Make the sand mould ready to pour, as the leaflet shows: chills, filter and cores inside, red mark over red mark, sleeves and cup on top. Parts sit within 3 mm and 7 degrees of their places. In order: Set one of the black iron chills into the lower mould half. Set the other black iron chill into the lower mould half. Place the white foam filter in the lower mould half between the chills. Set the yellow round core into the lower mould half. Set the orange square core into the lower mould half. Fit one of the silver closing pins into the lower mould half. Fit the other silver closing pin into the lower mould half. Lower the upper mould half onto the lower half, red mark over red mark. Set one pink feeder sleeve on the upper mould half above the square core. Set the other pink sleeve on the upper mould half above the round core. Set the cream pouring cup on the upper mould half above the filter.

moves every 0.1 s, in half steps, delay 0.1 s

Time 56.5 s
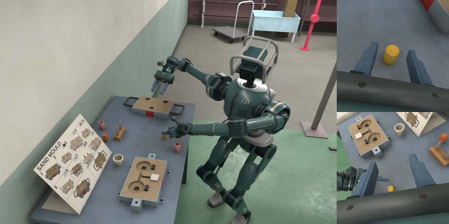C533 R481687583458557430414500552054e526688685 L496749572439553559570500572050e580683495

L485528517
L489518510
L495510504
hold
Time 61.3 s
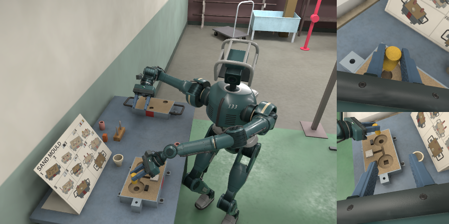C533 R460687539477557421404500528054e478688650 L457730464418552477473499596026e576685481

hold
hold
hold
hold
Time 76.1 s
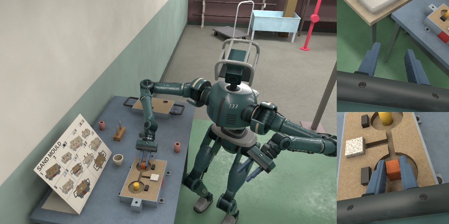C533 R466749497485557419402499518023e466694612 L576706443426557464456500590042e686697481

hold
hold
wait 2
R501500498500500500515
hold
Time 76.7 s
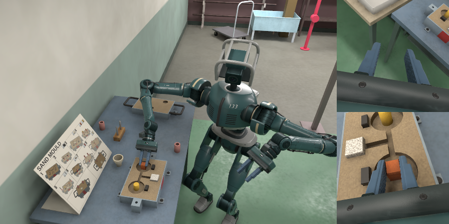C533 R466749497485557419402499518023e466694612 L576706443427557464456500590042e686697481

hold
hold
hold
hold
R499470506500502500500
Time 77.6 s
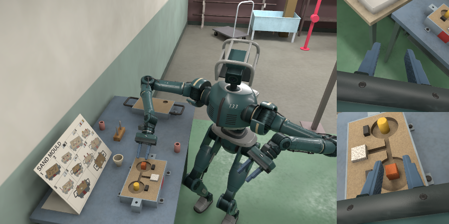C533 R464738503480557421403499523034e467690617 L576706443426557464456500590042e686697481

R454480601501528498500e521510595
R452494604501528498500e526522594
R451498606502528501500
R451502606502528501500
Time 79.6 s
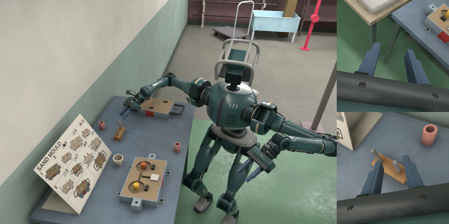C533 R426734588432560458448500586034e502711674 L576706443427557464456500590042e686697481

R495518497
R485536493502500501500
R479544489
R475542487
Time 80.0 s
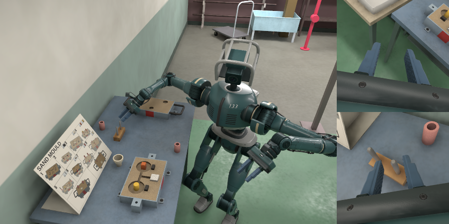C533 R424740587431560459448499585034e501711674 L576706443427557464456500590042e686697481

R480534487
R485524491
R491514495
R495508497
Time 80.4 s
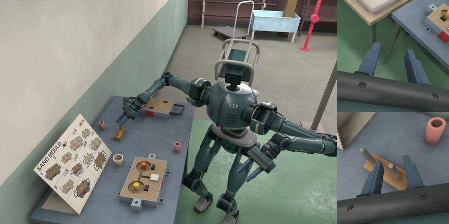C533 R420746585431560459448499585034e497709672 L576706443427557464456500590042e686697481

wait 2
R500500500
hold
R500500500500500500466
hold
R499500497498502499500
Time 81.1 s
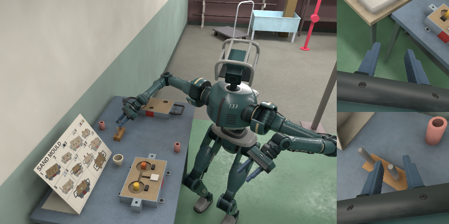C533 R420747585431560459448499585033e497708671 L576706443427557464456500590042e686697481

hold
hold
hold
hold
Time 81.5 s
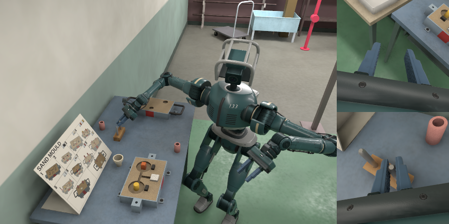C533 R419747584431560459449500586011e496708671 L576706443427557464456500590042e686697481

hold
R502476501
R504450498500498500500
R515432483500494500500
R529432464500488500500
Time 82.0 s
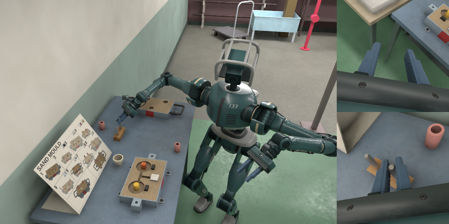C533 R420742584431560459448500586011e496708671 L576706443427557464456500590042e686697481

R546448441500480500500e482496487
R559468424500474500500e477494484
R566484416500470500500e473486479
R570490414500470500500e472482478
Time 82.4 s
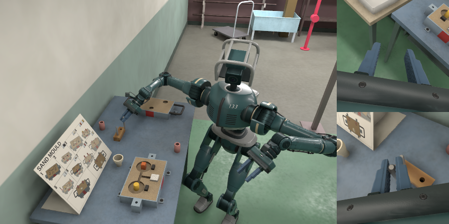C533 R430731571439560448436500577011e493707669 L576706443427557464456500590042e686697481

R570494414500470500500e467480470
R570492414500470500500
R569494416500470500500
R572492415500470500500
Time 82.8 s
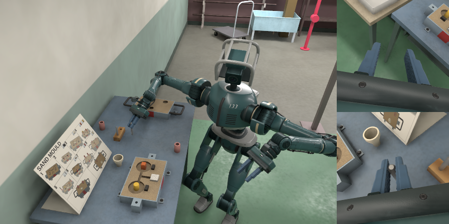C533 R443729555450560438422500563011e486702662 L576706443427557464456500590042e686697481

R572492415500470500500
R572492415500470500500
R570494417500470500500
R567494419500470500500e466466437
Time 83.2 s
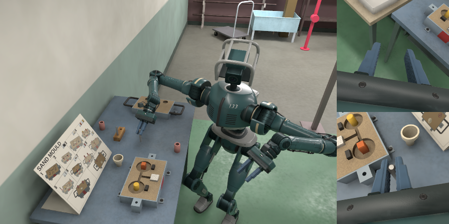C533 R460728535466560428409500542011e478696651 L576706443427557464456500590042e686697481

R561500427500474500500e472466435
R552508438499478502500
R535524458498486499500
R518532478498492499500
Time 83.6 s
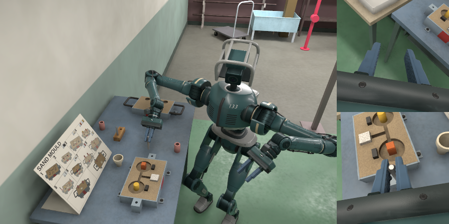C533 R471728521478560423404499527011e472690638 L576706443427557464456500590042e686697481

R506522494
R501508498
R500500500
hold
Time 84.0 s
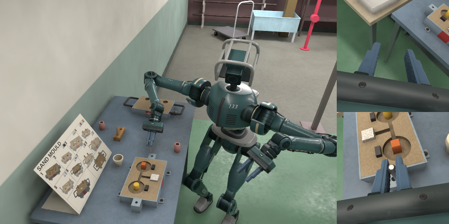C533 R473733519481560422403500523011e470691635 L576706443427557464456500590042e686697481

hold
hold
hold
R497498501
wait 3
R501500498
R505502496
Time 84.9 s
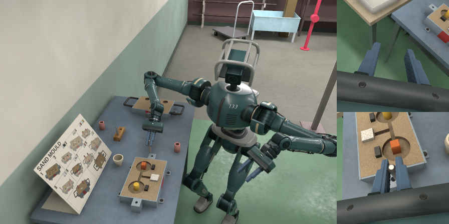C533 R473732519481560422403500524011e470690635 L576706443427557464456500590042e686697481

R507504493
R508504491
R508502491
R507502493
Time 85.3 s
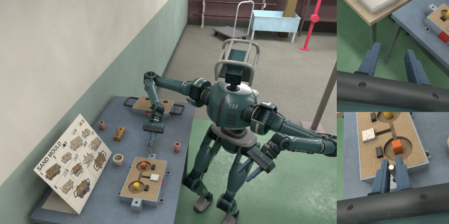C533 R474733517481560422403500524011e470690633 L576706443427557464456500590042e686697481

R507502493
R507502493
R506504494
R502508497
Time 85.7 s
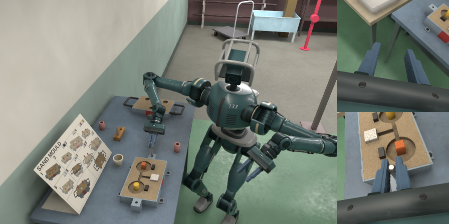C533 R475733516481560422403500524011e469690631 L576706443427557464456500590042e686697481

R501512498
R500512500
R500512500
R500510500
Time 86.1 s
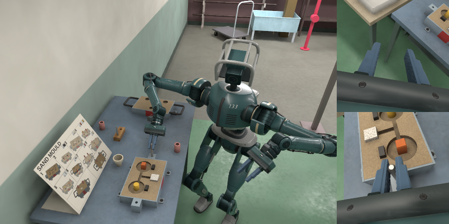C533 R476735515481560422403500524011e469691630 L576706443427557464456500590042e686697481

R500512500
R500514500
R500512500
R500510500
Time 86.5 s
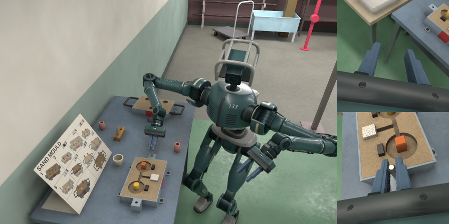C533 R476738515481560422403500523011e469692630 L576706443427557464456500590042e686697481

R500510500
R500512500
R498512499
R498512499
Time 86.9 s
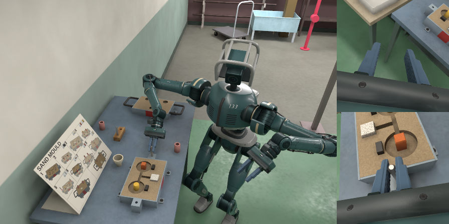C533 R476741515481560422403500524011e468693630 L576706443427557464456500590042e686697481

R500510500499500502500
R500512500
R500508500
hold
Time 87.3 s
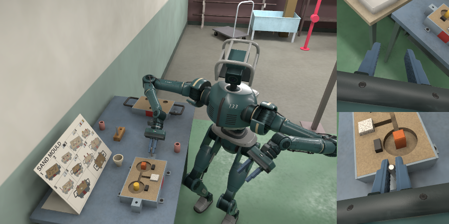C533 R476743515481560422403499524011e468694629 L576706443427557464456500590042e686697481

hold
R500504500501500498515
hold
R499502497500500500500
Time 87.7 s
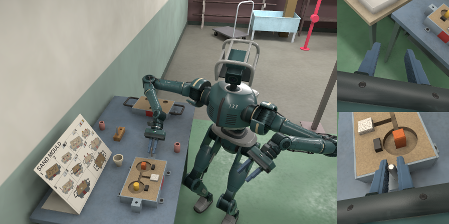C533 R476743515481560422403500524020e468694629 L576706443427557464456500590042e686697481

hold
R500500500
hold
hold
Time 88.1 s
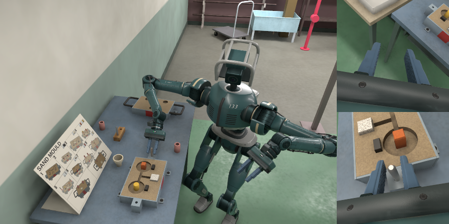C533 R476743515481560422403500524026e468694629 L576706443427557464456500590042e686697481

hold
R498474503e503482507
R494446510500502500508
R477436530499508502500
R456448553499512502500
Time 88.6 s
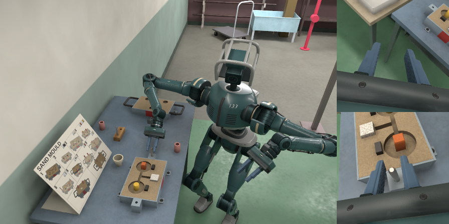C533 R475738516480559422403500524031e469691631 L576706443427557464456500590042e686697481

R438466570498516499500
R433484578498520499500
R432498580497520501500
R431504582499520502500
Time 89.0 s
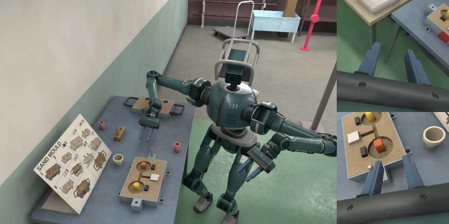C533 R464730529472559424406500535034e475694646 L576706443426557464456500590042e686697482

R429508581499520502500
R430508579497520501500
R429508581497522501500e547532550
R431506582499522502500e545532549
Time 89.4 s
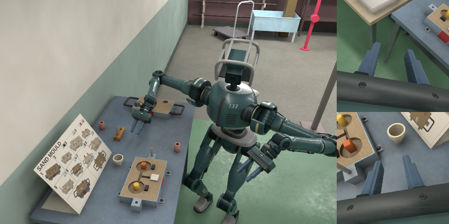C533 R449732546460557428412500548034e484700660 L576706443426557464456500590042e686697482

R431506582499520502500e541528537
R432508580497520501500
R438508574497518501500
R446506565499516502500
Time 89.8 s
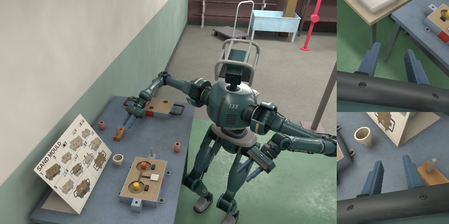C533 R435733564450556434421500561034e493706668 L576706443426557464456500590042e686697481

R457504551499514502500
R467504538499510502500
R482502522
R493500507500502500500
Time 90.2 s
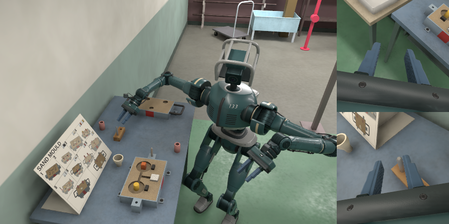C533 R425734575443554439427500568034e497708672 L576706443426557464456500590042e686697481

hold
hold
R500500500
R498502499
R490516489
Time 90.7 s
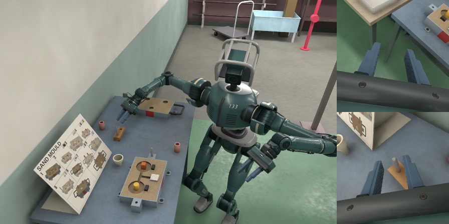C533 R424734576442555439427500569034e497708672 L576706443427557464456500590042e686697481

R482534480500502500500
R475544475
R475544475
R479536480499500502500
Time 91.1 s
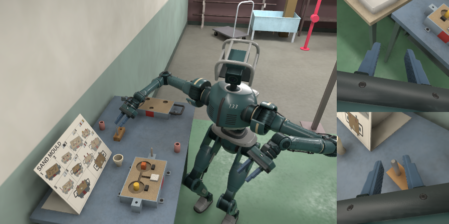C533 R421740573442555440428500569034e493706669 L576706443427557464456500590042e686697481

R486526484
R492516490
R496510495
hold
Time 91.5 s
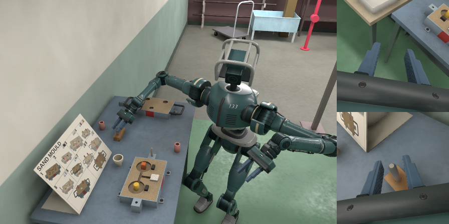C533 R418746569442554439428500569034e489704665 L576706443427557464456500590042e686697481

hold
R500500500
hold
R500500500500500500466
R500500500
R498500499499500497500
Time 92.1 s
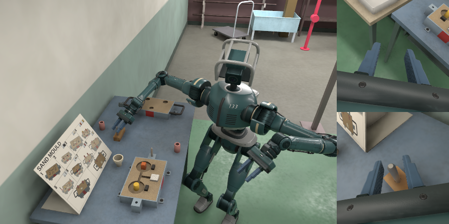C533 R417747569442554439428500569031e489704665 L576706443427557464456500590042e686697481

hold
hold
hold
hold
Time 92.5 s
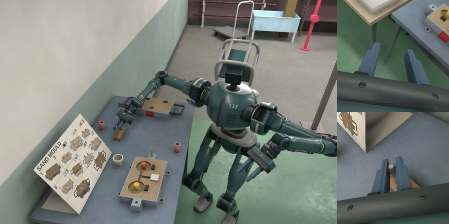C533 R417747569442554439428501569011e489704665 L576706443427557464456500590042e686697481

hold
R502474501
R502446497e505508503
R510428476
R517428449502498501500
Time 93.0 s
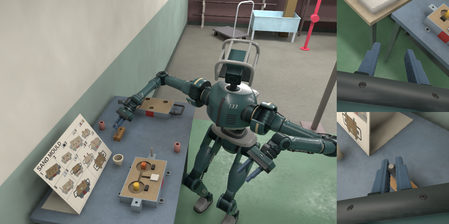C533 R417740568442554439428501569011e489704665 L576706443427557464456500590042e686697481

R527448423502496501500
R532468402500494500500
R535482394500494500500
R535488394500494500500
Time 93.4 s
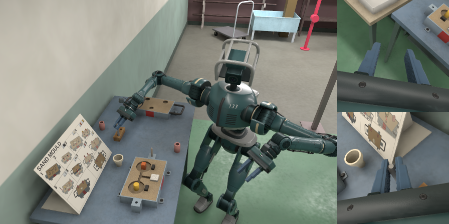C533 R423730551444555438426500567011e482700657 L576706443427557464456500590042e686697481

R536490396500492500500
R538488394499492502500e461460415
R538488394499494502500
R536486396500494500500
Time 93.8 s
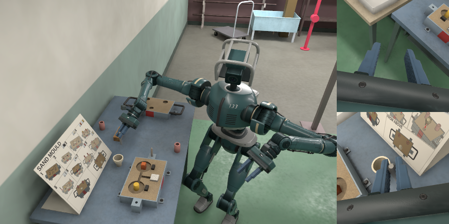C533 R431728529447554435422500563011e472692640 L576706443427557464456500590042e686697481

R536490396501494498500
R536488393500494500500
R536488393499494502500e491476400
R536488396499492502500e499476403
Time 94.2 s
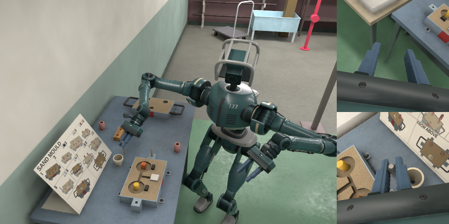C533 R438725506450555433420500560011e467686620 L576706443427557464456500590042e686697481

R536486396500492500500e506480400
R538488394500494500500e511486399
R536488396500494500500e517490400
R538490394498494499500e524494404
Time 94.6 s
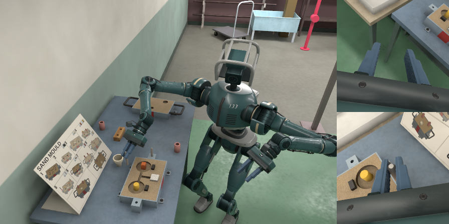C533 R446723484453555431417499556011e468682599 L576706443427557464456500590042e686697481

R536490396498494499500e531496404
R536490396500492500500
R538496394500492500500
R535508397499494502500
